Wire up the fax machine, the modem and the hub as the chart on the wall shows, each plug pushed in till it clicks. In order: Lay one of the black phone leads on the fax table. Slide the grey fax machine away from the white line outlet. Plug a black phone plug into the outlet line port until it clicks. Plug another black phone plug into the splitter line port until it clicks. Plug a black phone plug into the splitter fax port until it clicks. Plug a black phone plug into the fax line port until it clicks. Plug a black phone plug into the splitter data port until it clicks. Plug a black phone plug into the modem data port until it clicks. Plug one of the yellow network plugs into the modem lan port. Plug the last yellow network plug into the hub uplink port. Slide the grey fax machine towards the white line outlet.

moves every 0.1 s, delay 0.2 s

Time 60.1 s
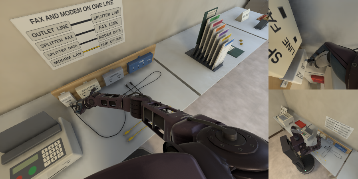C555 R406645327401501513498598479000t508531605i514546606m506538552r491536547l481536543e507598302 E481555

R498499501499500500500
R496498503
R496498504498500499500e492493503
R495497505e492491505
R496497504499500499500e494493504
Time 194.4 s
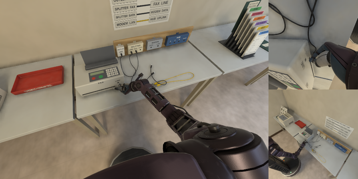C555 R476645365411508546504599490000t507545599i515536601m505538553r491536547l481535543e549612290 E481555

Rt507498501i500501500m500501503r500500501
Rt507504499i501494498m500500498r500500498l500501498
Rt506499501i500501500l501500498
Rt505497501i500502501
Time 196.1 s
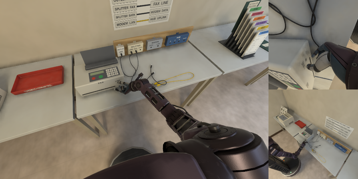C555 R476644365411508546504599490015t512520605i513558605m505537563r492533556l483532550e549612291 E481555

R498497484510493492500
R496498483513491490500
R494498483514490489500
R493499484515490488500
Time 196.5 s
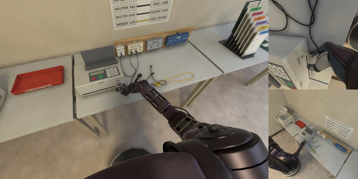C555 R475644361409511540513599501015t512520605i513559605m505537563r492533556l483532550e551613289 E481555

R493499486515490487500
R493499487515490487500
R493499489515490488500
R492500489515489488500
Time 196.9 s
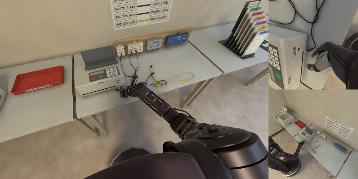C555 R473643355407519531527594522015t512520605i513559605m505537563r492533556l483532550e553614287 E481555

R492500490515489488500
R492500490515490488500
R492500490515490488500e501499502
R492500490515490487500
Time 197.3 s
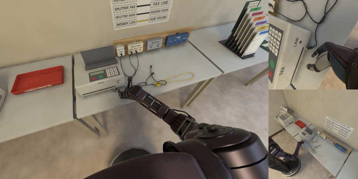C555 R470644351407529523536582544015t512520605i513559605m505537563r492533556l483532550e553614286 E481555

R492499491515490487500
R492500490515490488500
R491500490515489488500
R491501490515489488500
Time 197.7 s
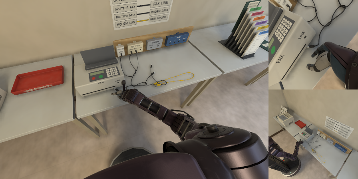C555 R468644348410538518541568561015t512520605i513559605m505537563r492533556l483532550e553614286 E481555

R491500491515489487500
R492500490515490488500
R491500490515490487500
R491501489515490488500e497500502
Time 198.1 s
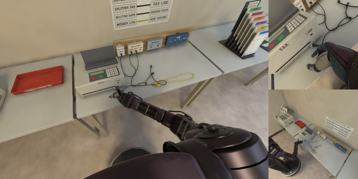C555 R465645344415551514540545580015t512520605i513559605m505537563r492533556l483532550e552614286 E481555

R490501489515490488500
R490501489515490488500
R490500489514490488500
R491500491512491489500
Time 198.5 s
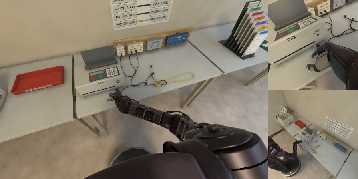C555 R462645340422561515534522591015t512520605i513559605m505537563r492533556l483532550e551614287 E481555

R494500493510493492500
R496501496507495494500
R498500497505497496500
R498500499
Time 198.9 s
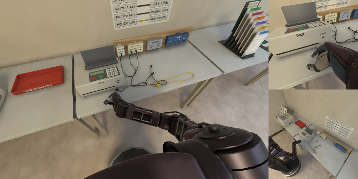C555 R460645337429569516526503597015t512520605i513559605m505537563r492533556l483532550e549614287 E481555

hold
hold
hold
B501501498
B505504487
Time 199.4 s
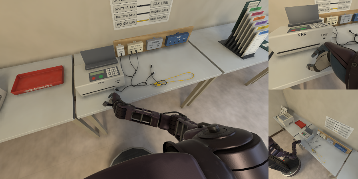C555 R459646337431570517524500597015t512520605i513559605m505537563r492533556l483532550e549614287 E481555

B512509470
B520513452
B525517440
B527518434
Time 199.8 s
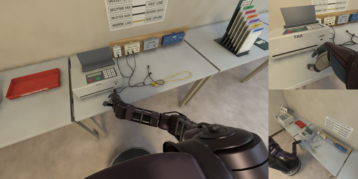C555 R459645337430570517524500597015t512520605i513559605m505537563r492533556l483532550e548615287 E481555

B526518436
B523516445
B517512460
B509506478
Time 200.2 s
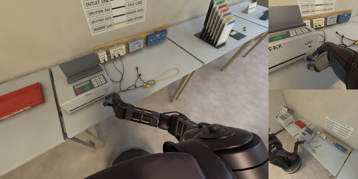C555 R459646337431570517524500597015t512520605i513559605m505537563r492533556l483532550e549614287 E481555

hold
hold
hold
hold
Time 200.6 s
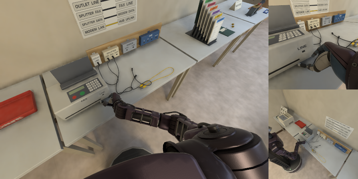C555 R459646337431570517524500597015t512520605i513559605m505537563r492533556l483532550e549614286 E481555

hold
hold
hold
R496502500
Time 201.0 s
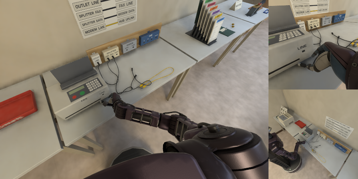C555 R459646337431570517524500597015t512520605i513559605m505537563r492533556l483532550e549614287 E481555

R492505500500501500500
R486509501500502500500
R483512502500503500500
R482514502
R484515501500502500500
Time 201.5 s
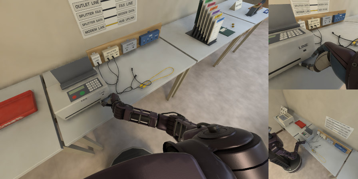C555 R457647337431570518525500597015t512520605i513559605m505537563r492533556l483532550e546615286 E481555

R488515501
R492513500
R495511500500501500500
R497508500
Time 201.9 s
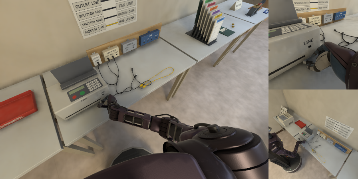C555 R451653338431570520528500596015t512520605i513559605m505537563r492533556l483532550e538617284 E481555

R499506500
hold
R500502499
hold
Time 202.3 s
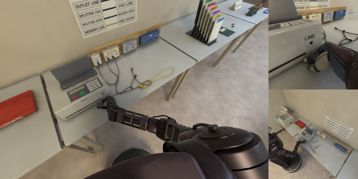C555 R450656339431570520528500596015t512520605i513559605m505537563r492533556l483532550e536617283 E481555

hold
R499500500
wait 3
R499500500
hold
hold
Rt500505500i500496500
hold
Rt500505500i500496500
Rt500505500i500496500
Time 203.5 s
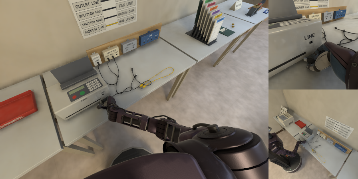C555 R450657339431570520528500596014t513521605i513558605m505537563r492533556l483532550e536617283 E481555

Rt499505500i500496500
Rt499505500i500496500
Rt499505500i500495500
Rt499505500i500495500
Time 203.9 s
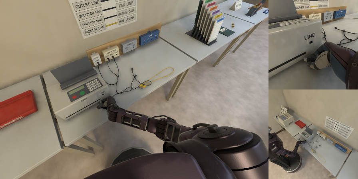C555 R450657339431570520528500596005t513527605i513553605m505537563r492533556l483532550e536617283 E481555

Rt500504499i501497499
Rt501511496i502491497m500500498r500501498l500501499
Rt501517493i502486494m500500497r500500497l500500498
Rt500510496i501492497
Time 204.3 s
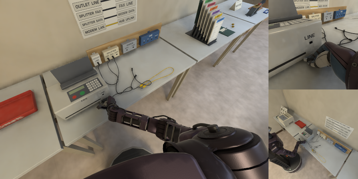C555 R450657339431570520528500596001t513530605i513550606m505537563r492533556l483532550e536617283 E481555

R499500500t500507497i501493497m500500497r500500498l500500498
Rr500500498l501500498
Rm500500497r500500498
Rr500500498l500500498
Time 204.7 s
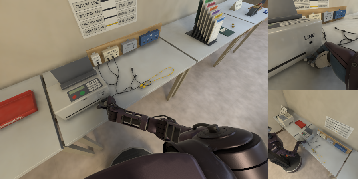C555 R450657339431570520528500596000t513531604i513549605m505537559r492534553l482533548e536617283 E481555

hold
R500500499i501494498m500500498r499501498
R503499497
R506496494m500500498l500501499e509500500
R508489492498501501500e513500501
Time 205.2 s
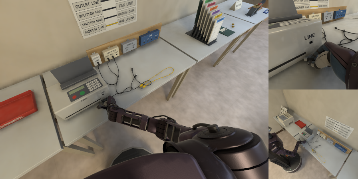C555 R450657339431570520528500596000t513531604i513549605m505537556r492534550l482533545e536617283 E481555

R509482491495502503500t501507498m500500498r500501499e515499501
R508475491491504506500e515499501
R508470492489505508500t501508498i501492498r500501499l500501499
R508468493486506509500r500501499
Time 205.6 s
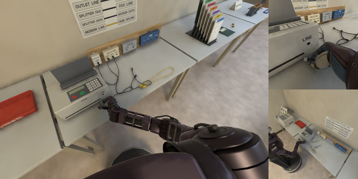C555 R452654337431569520529502596000t513531604i513549605m506537554r491534549l482534544e540617283 E481555

R508470494484506510500t502510497i502491497
R507475494483507511500t502512496i502489496m500501500
R506480495482507512500t502514495i502487495
R505485496482507512500t502516494i502486494e505499501
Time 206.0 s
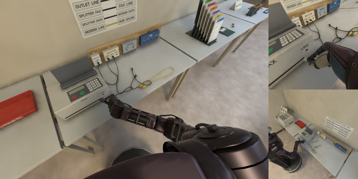C555 R456642333424564513535523591000t513531604i513549605m506537553r491536548l482535543e544616284 E481555

R504487497483507512500t501510497i501491497r500501499e505498501
R504490498483507511500t502508497i501493497
R504493497483507511500t502507498i501494498
R504495498483507511500
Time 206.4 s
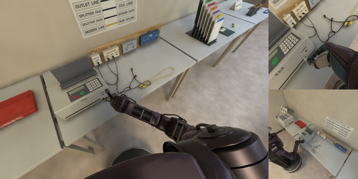C555 R458635332416553507537548579000t513531604i513549605m506538553r492536547l482535543e546616284 E481555

R503497497483507512500r500499500
R503499498482507511500
R503501498482507511500
R503502499482507511500
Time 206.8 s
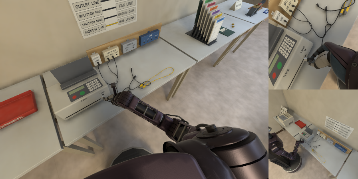C555 R459633331409541505535570563000t513531604i513550605m506538553r492536547l482535543e547617282 E481555

R502504500483507512500
R501507500483507512500
R501510501483508511500e502502494
R500513502483508511500t500508498
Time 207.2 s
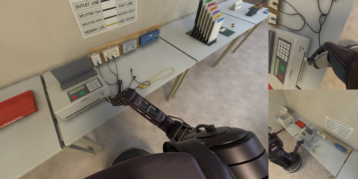C555 R460633331405530505529585544000t513531604i513550605m506538553r492536547l482535543e548618279 E481555

R499517504483507511500
R497519506485506510500
R495519508488505508500
R494516509490504506500
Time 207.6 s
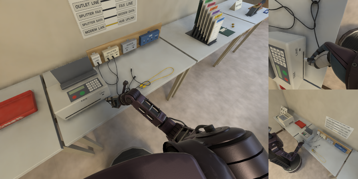C555 R460637332402515510517597518000t512531605i513550605m506538553r492536547l482535543e548619277 E481555

R493514510493503504500
R494509509495502503500
R495506506497502502500
R497503504
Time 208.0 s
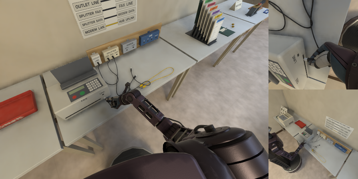C555 R459643335401508514508600504000t512531605i513550605m506538553r492536547l482535543e544619277 E481555

hold
hold
hold
hold
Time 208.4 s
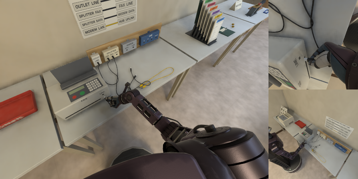C555 R457645337401506515506600501000t512531605i513550605m506538553r492536547l482535543e543619278 E481555

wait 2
R496499502499501498500
R494498505498503496500
R492498506497503495500
R493498506497503496500
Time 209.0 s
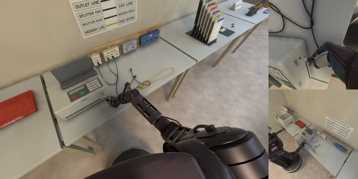C555 R457645338402508516508600500000t512531605i513550605m506538553r492536547l482535543e542619279 E481555

R494499506498502497500
R495500505
R496500504
R497500502
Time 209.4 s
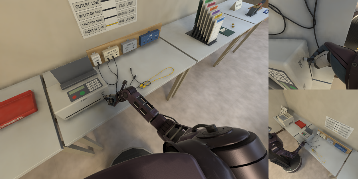C555 R455644340403513519512599496000t512531605i513550605m506538553r492536547l482535543e538618281 E481555

R497499502
R497500502
Rt502510497i501490497
Rt503511496i502488496
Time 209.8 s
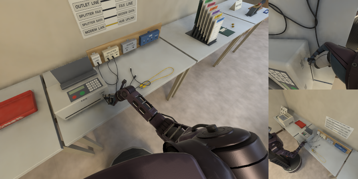C555 R454645341403513519513599496000t511532605i513550605m506538553r492536547l482535543e537618282 E481555

Rt503513495i502486495
Rt504514494i503485494
Rt503516493i503483493r500501500
Ri503482493
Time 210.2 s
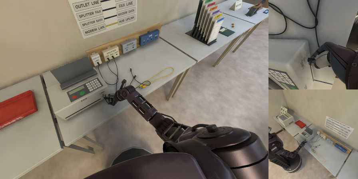C555 R454645342403513519513599496000t511532604i513550605m506538553r492536547l482535543e537617283 E481555

Rt504516494
R498499501
R497499502
hold
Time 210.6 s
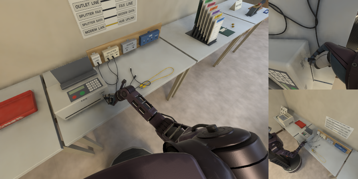C555 R454645342403513519513599496000t511533604i513549605m506538553r492537547l482535543e537617282 E481555

hold
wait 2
R497498504499500499500
R496497505498500498500
R495496506497500497500e496495512
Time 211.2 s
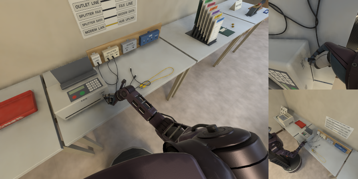C555 R453645342403513519513599496000t511533604i513549605m506538553r492537547l482535543e536617283 E481555

R494497506497501497500e498494513
R495497505
R496498504499500500500
hold
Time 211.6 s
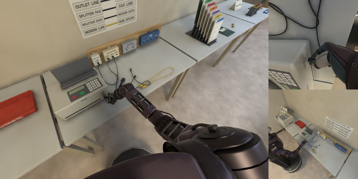C555 R453644343403517518516598493000t510533604i513550605m506538553r492537547l482535543e536616286 E481555

hold
hold
R496499502502507501500t507515494i504480491
R496499501503513502500
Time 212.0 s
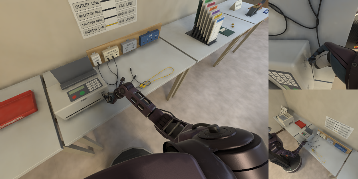C555 R453644343403518518516598491000t510534604i513550605m506538553r492537547l482535543e536615287 E481555

R496499500503517503500t507516494
R497499501503517503500t505517493i504481492
R497499501503517503500
R497500501503517503500
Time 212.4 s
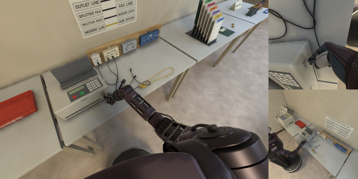C555 R453644343406516530514599492000t510533604i513550605m506538553r492537547l482535543e535618282 E481555

R497500501503517504500
R497500501504518503500
R497500501504518503500
R497500502503517503500e483503478
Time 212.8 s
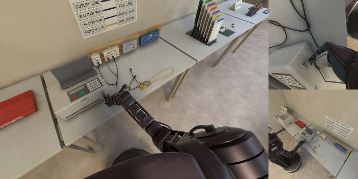C555 R453644343414511549508599492000t509534603i513550605m506538553r492537547l482535543e532621273 E481555

R497499502502511502500
R498499503501506501500
hold
hold
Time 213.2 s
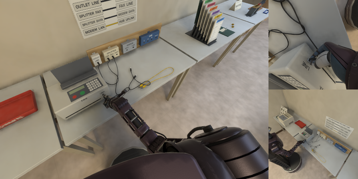C555 R453644343425506566504600494000t510534603i513550605m506538553r492537547l482535543e526622265 E481555

R500499502
R501499500t507526487i506471485
Rt508532481i508466479
Rt508532480i508465478
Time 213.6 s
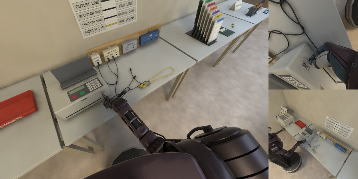C555 R453644343426506567504600495000t510534603i513550605m506538553r492537547l482535543e526622264 E481555

hold
R499499504
R491499518499499498500e492494521
R484498530497498497500e486489537
R487497526
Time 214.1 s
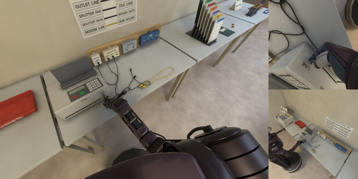C555 R453644343426506567503600495000t510535603i513551605m506538553r492537547l482535543e526622263 E481555

R494498514499500499500
R497499504
hold
hold
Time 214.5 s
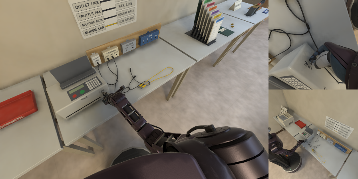C555 R450644348425511565507599491000t509535603i513550605m506538553r492537547l482535543e523620272 E481555

R497499502
R498499501
R500500500
R501500498
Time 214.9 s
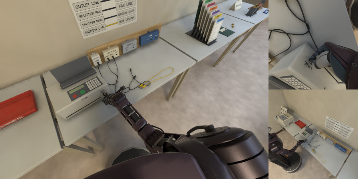C555 R451644348425511565507599491000t509535603i513550605m506538553r492537547l482535543e524620271 E481555

R501500498
R501500498
hold
R501500498t508529483i507468481
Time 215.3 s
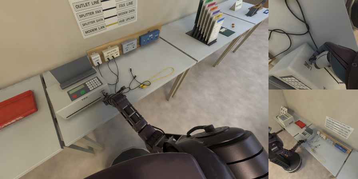C555 R452644347425510565506599492000t509535603i513550605m506538553r492537547l482535543e525621270 E481555

Rt509532480i508465478
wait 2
Rt507529484i507468481r500499500
Rt505513494i503482492m500499504r500499501l500500502
Rt503493500i500501499m500499507r500499504l501498504
Rt503486501i499508500m500499508r500498507l500499504
Rt503485501i499509500m499500507
Rt501490501i500508500m499501506l500500501
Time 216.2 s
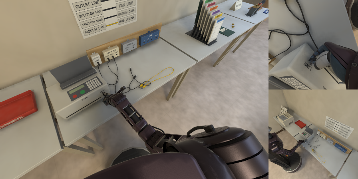C555 R452644347425511565507599492000t511531603i513552605m506536556r492535550l482533546e525621269 E481555

Rt500497501i500503500m499501504r500500502l501499503
Ri500499500m500501504l500500501
R501501499m500501504l500500501
R505501497l500500501
